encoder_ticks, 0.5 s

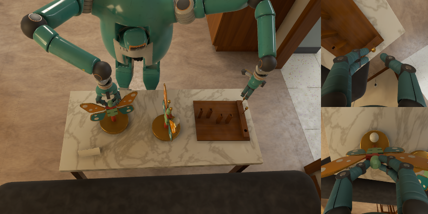R joints 109 47 -94 100 105 -73 -40, 444 -73 194, 0 1 -100, -36 93 0, 16, tips 0 -17 145, 12 17 146, -12 16 146. L joints 79 116 -98 98 108 -63 -45, 289 605 146, 0 0 -100, -78 62 0, 26, tips 0 22 145, 12 -21 146, -12 -21 147. Torso joints 481. Base. Camera 1024 142 1193, -50 2 -86, -7 100 6
3288,2587,978,3189,3238,1216,1598,16,0,-17,145,12,17,146,-12,16,146,2943,3367,935,3168,3279,1329,1533,26,0,22,145,12,-21,146,-12,-21,147,481,0,0,2048

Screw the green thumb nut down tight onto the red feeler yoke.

3327,2583,920,3192,3272,1262,2306,1,0,-9,142,12,10,144,-12,11,144,2941,3363,932,3165,3279,1330,1533,25,0,22,145,12,-20,146,-12,-21,147,482,0,0,2048
